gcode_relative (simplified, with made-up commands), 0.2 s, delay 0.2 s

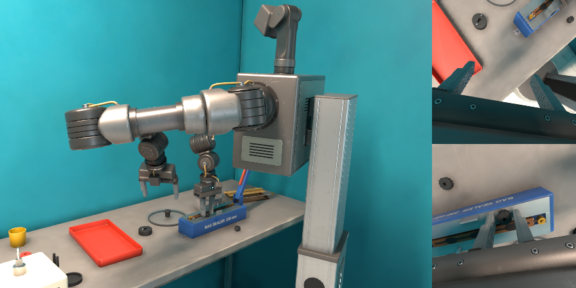R 368 -139 88, 0 0 -100, 36 93 0, 32. L 413 122 230, 14 -41 -90, -95 -32 0, 97. Base. Camera -288 1141 656, 43 -88 -20, -89 -45 4

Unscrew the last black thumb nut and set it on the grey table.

T1 G91 G1 X-0.7 Y0.4 Z0.5 A0.0 B0.0 C-25.3 S31.7
